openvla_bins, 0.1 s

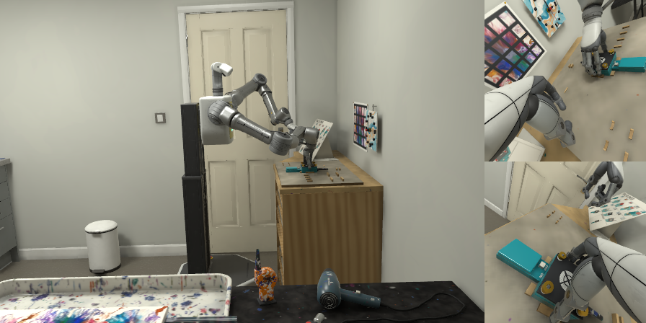R 398 25 2529, 4 98 18, 3 -18 98, 104, tips 9 -10 133, 24 109 136, 6 113 135, -11 113 132. L 362 -110 2760, 4 98 19, -80 -8 59, 12, tips 16 -31 122, 18 -71 123, 7 -47 80, -11 -43 71. Base. Camera 1437, -4 -98 -18

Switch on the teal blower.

128 130 128 128 128 128 255 128 128 128 128 128 128 128 128 128 128 128 128 128 128 128 128 128 128 29 128 128 128 128 128 128 128 128 128 128 128 128 128 128 128
